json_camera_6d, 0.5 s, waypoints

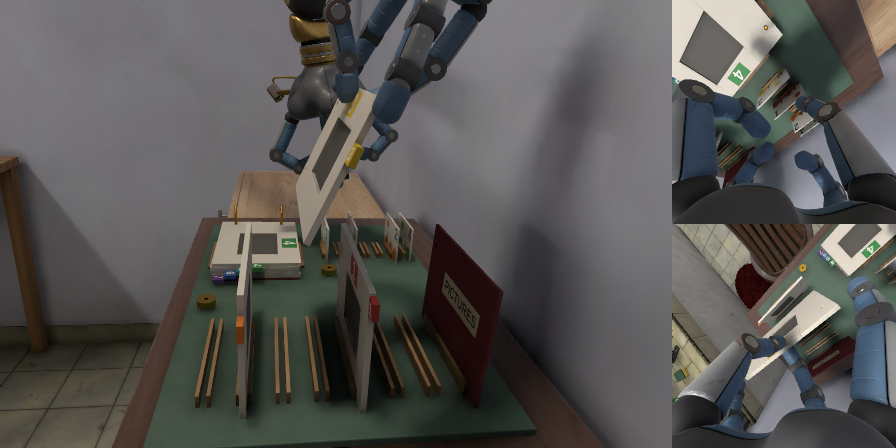R 23 -123 447, -46 85 25, 88 40 26, 0, tips 0 -9 178, 115 0 177, 0 9 178, -116 0 176. L 5 -72 784, 14 92 36, -12 -34 93, 49, tips 0 37 188, 35 0 132, 0 -31 145, -34 0 132. Base. Camera 1217, 5 -94 -34
{"right": {"position": [0.023, -0.123, 0.447], "rotation": [-0.125, -0.337, 0.933, 0.878, 0.401, 0.262], "gripper": 0.000, "thumb": [0.000, -0.009, 0.178], "index": [0.115, 0.000, 0.177], "middle": [0.000, 0.009, 0.178], "ring": [-0.116, 0.000, 0.176]}, "left": {"position": [0.005, -0.072, 0.784], "rotation": [-0.982, 0.177, -0.067, -0.125, -0.342, 0.932], "gripper": 0.049, "thumb": [0.000, 0.037, 0.188], "index": [0.035, 0.000, 0.132], "middle": [0.000, -0.031, 0.145], "ring": [-0.034, 0.000, 0.132]}, "base": [0.000, 0.000, 0.000]}

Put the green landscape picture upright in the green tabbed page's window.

{"right": {"position": [0.023, -0.123, 0.446], "rotation": [-0.125, -0.337, 0.933, 0.877, 0.402, 0.263], "gripper": 0.000, "thumb": [0.000, 0.012, 0.164], "index": [0.115, 0.000, 0.177], "middle": [0.000, -0.020, 0.156], "ring": [-0.116, 0.000, 0.176]}, "left": {"position": [0.033, -0.067, 0.790], "rotation": [-0.982, 0.176, -0.066, -0.123, -0.340, 0.932], "gripper": 0.079, "thumb": [0.000, 0.065, 0.187], "index": [0.035, 0.000, 0.132], "middle": [0.000, -0.036, 0.155], "ring": [-0.035, 0.000, 0.132]}, "base": [0.000, 0.000, 0.000]}
